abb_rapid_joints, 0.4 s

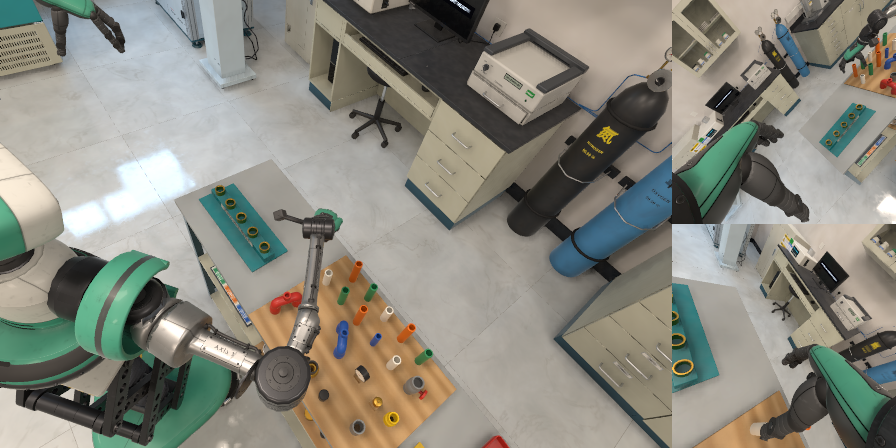R joints 88 104 -86 115 82 -53 15, 417 -463 212, 1 0 -100, 100 -1 1, 92, tips 15 -8 124, 23 97 126, 6 102 125, -10 40 66, -21 39 60. L joints 103 23 -33 71 80 -114 -3, 480 133 565, 0 0 -100, -62 78 0, 96, tips 15 12 123, 21 -106 124, 4 -106 125, -13 -107 122, -28 -104 102. Torso joints 331. Base. Camera -155 -541 1111, 57 4 -82, 27 -95 15
T_ROB_R: MoveAbsJ [88.2,103.6,-85.8,114.9,81.6,-53.1,15.2], vmax, fine, tool0;
T_ROB_R: g_MoveTo 92.1;
T_ROB_R: Set_thumb [15.1,-7.6,123.8];
T_ROB_R: Set_index [23.2,97.3,125.5];
T_ROB_R: Set_middle [5.9,101.6,125.3];
T_ROB_R: Set_ring [-9.8,40.1,66.2];
T_ROB_R: Set_little [-21.1,38.8,59.5];
T_ROB_L: MoveAbsJ [103.0,23.4,-32.9,71.5,80.2,-113.8,-3.4], vmax, fine, tool0;
T_ROB_L: g_MoveTo 96.0;
T_ROB_L: Set_thumb [15.1,12.0,123.1];
T_ROB_L: Set_index [21.1,-105.7,124.2];
T_ROB_L: Set_middle [4.0,-106.2,125.3];
T_ROB_L: Set_ring [-12.5,-106.9,121.5];
T_ROB_L: Set_little [-28.1,-104.4,102.2];
Set_torso [331.5];
Set_base [0.0,0.0,0.0];

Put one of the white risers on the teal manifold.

T_ROB_R: MoveAbsJ [85.9,107.3,-88.2,113.4,81.6,-48.4,14.1], vmax, fine, tool0;
T_ROB_R: g_MoveTo 55.5;
T_ROB_R: Set_thumb [15.1,12.6,124.5];
T_ROB_R: Set_index [23.7,77.8,125.5];
T_ROB_R: Set_middle [5.9,81.3,125.3];
T_ROB_R: Set_ring [-9.6,40.1,66.8];
T_ROB_R: Set_little [-20.6,38.8,59.8];
T_ROB_L: MoveAbsJ [103.0,23.3,-33.0,71.3,80.2,-113.7,-3.5], vmax, fine, tool0;
